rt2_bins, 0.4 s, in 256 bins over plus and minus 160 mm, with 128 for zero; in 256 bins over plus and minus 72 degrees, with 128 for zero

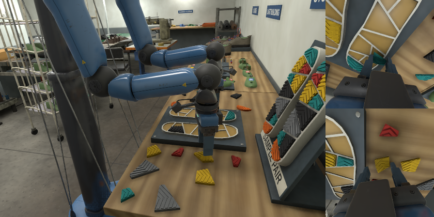R 489 -195 37, 0 1 -100, 30 -95 0, 61. L 498 103 54, 1 1 -100, -38 93 0, 38. Base. Camera 525 -781 432, -25 88 -41, 97 26 -5

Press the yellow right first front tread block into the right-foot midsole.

0 128 122 117 128 128 122 89 125 122 125 128 128 121 178 128 128 128
